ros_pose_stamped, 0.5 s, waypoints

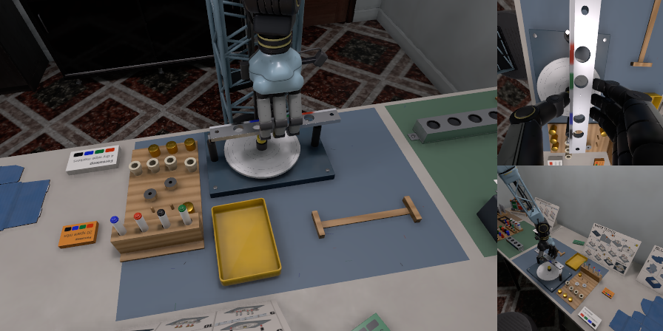R 523 -183 135, 5 -1 -100, 98 -20 5, 32, tips 0 -29 175, 30 27 177, 0 27 178, -30 27 178. Base. Camera 1010 -391 620, -62 18 -77, 34 94 -6
pose: {position: {x: 0.5227, y: -0.1835, z: 0.1346}, orientation: {x: 0.773, y: 0.634, z: 0.016, w: 0.017}}
gripper: {position: 0.0325}
thumb: {thumb_x: 0.0000, thumb_y: -0.0288, thumb_z: 0.1751}
index: {index_x: 0.0303, index_y: 0.0269, index_z: 0.1775}
middle: {middle_x: 0.0000, middle_y: 0.0270, middle_z: 0.1779}
ring: {ring_x: -0.0303, ring_y: 0.0272, ring_z: 0.1776}
base: {forward: 0.0000, left: 0.0000, turn_left: 0.000}

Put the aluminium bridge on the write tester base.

pose: {position: {x: 0.4968, y: -0.1981, z: 0.1236}, orientation: {x: 0.774, y: 0.633, z: 0.013, w: 0.015}}
gripper: {position: 0.0177}
thumb: {thumb_x: 0.0000, thumb_y: -0.0112, thumb_z: 0.1693}
index: {index_x: 0.0303, index_y: 0.0172, index_z: 0.1747}
middle: {middle_x: 0.0000, middle_y: 0.0174, middle_z: 0.1746}
ring: {ring_x: -0.0303, ring_y: 0.0176, ring_z: 0.1747}
